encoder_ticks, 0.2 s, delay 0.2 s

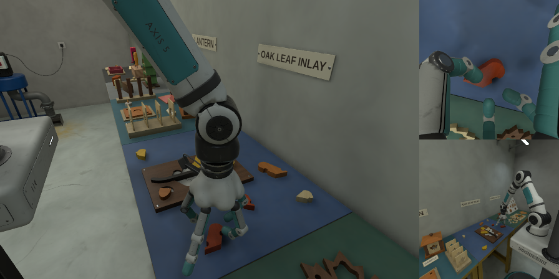R joints 21 28 121 0 32 11, 477 -159 44, 0 0 -100, 85 -53 0, 38, tips 0 -27 133, 111 -36 131, 16 22 133, -16 21 133, -111 -36 131. Torso joints 706. Base. Camera 330 -461 439, 35 80 -48, 92 -40 -1
2287,2361,3419,2052,2411,2173,38,0,-27,133,111,-36,131,16,22,133,-16,21,133,-111,-36,131,706,0,0,2048

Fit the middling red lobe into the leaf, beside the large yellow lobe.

2287,2379,3415,2052,2397,2172,38,0,-27,132,114,-37,128,16,22,133,-16,21,133,-113,-37,128,706,0,0,2048
